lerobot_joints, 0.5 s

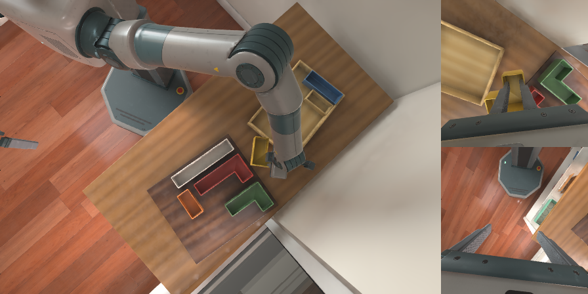R joints 95 18 -74 119 -76 103 -76, 442 -13 295, 0 0 -100, 0 100 0, 128. L joints 7 124 -76 96 -33 34 52, 169 795 118, 1 0 -100, 96 27 1, 27. Torso joints 689. Base. Camera 282 621 1128, -8 -2 -100, -40 92 1
{"right_j1.pos": 95.4, "right_j2.pos": 17.8, "right_j3.pos": -73.8, "right_j4.pos": 119.0, "right_j5.pos": -76.5, "right_j6.pos": 102.8, "right_j7.pos": -76.4, "right_grip.pos": 100, "left_j1.pos": 7.4, "left_j2.pos": 124.5, "left_j3.pos": -76.3, "left_j4.pos": 96.3, "left_j5.pos": -33.3, "left_j6.pos": 34.3, "left_j7.pos": 52.2, "left_grip.pos": 21, "t1.pos": 688.6, "forward.pos": 0.0, "left.pos": 0.0, "turn_left.pos": 0.0}

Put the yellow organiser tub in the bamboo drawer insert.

{"right_j1.pos": 95.6, "right_j2.pos": 17.7, "right_j3.pos": -73.8, "right_j4.pos": 118.9, "right_j5.pos": -76.4, "right_j6.pos": 102.9, "right_j7.pos": -76.5, "right_grip.pos": 100, "left_j1.pos": 32.2, "left_j2.pos": 127.6, "left_j3.pos": -102.1, "left_j4.pos": 90.5, "left_j5.pos": -36.7, "left_j6.pos": 39.2, "left_j7.pos": 19.3, "left_grip.pos": 23, "t1.pos": 687.3, "forward.pos": 0.0, "left.pos": 0.0, "turn_left.pos": 0.0}
